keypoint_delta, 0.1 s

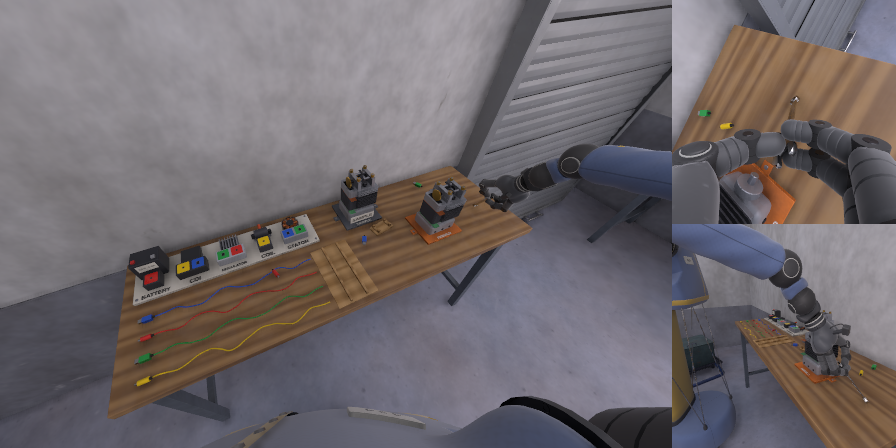R 602 673 752, -5 83 56, 71 42 -57, 0, tips 0 -10 158, 15 6 160, -15 9 159. Base. Head -4 47. Camera 794, 0 74 67, 100 1 0

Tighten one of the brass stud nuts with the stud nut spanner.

R500525470499478524499481527t500505497i500501500m500490493 B500500500 E501500
